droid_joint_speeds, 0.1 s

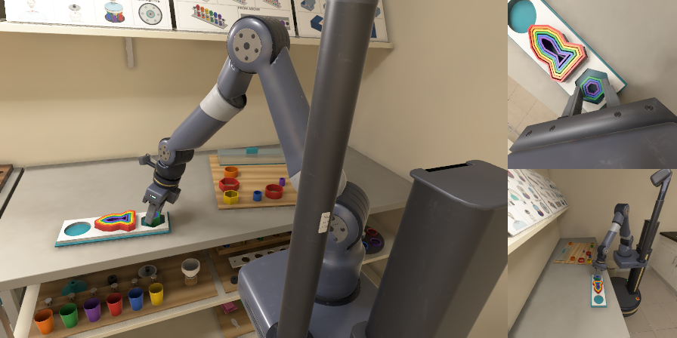R joints -40 39 98 12 24 -25, 420 331 37, 20 28 -94, 82 -58 1, 37. Torso joints 514. Base. Camera -360 388 558, 82 -37 -44, -38 -92 7

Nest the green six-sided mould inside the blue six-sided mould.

[0.00, 0.00, -0.01, -0.01, 0.02, 0.01, 0.57, 0.000, 0.000, 0.000, 0.00]
